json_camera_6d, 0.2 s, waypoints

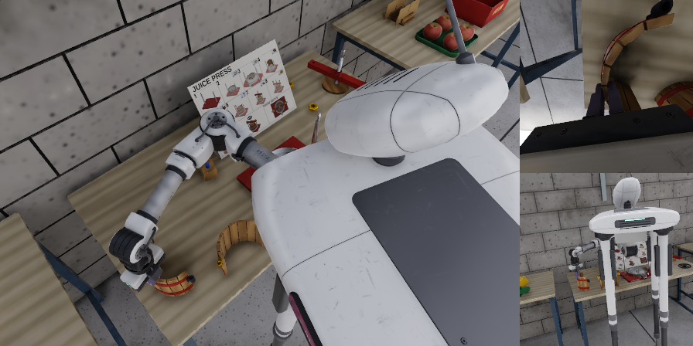R -295 292 981, 0 58 82, 48 -72 50, 9. Base. Camera 1806, 0 -59 -81
{"arm": {"position": [-0.295, 0.292, 0.981], "rotation": [-0.877, -0.393, 0.277, 0.481, -0.717, 0.505], "gripper": 0.009}, "base": [0.000, 0.000, 0.000]}

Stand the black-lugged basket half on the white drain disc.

{"arm": {"position": [-0.295, 0.291, 0.980], "rotation": [-0.876, -0.394, 0.277, 0.482, -0.718, 0.502], "gripper": 0.000}, "base": [0.000, 0.000, 0.000]}
